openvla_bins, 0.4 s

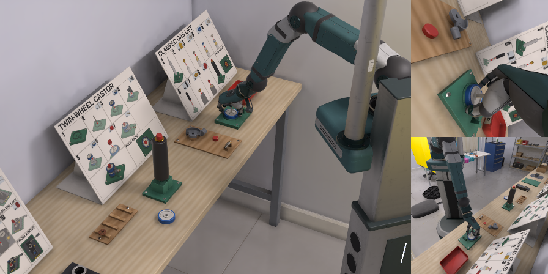R 97 -95 2425, 13 54 83, -94 -20 27, 33, tips 15 12 124, 15 77 125, 6 45 63. Base. Camera 1374, -1 -81 -59

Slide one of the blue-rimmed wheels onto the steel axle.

128 117 120 127 128 129 123 128 117 128 128 140 128 128 128 131 128 128 128
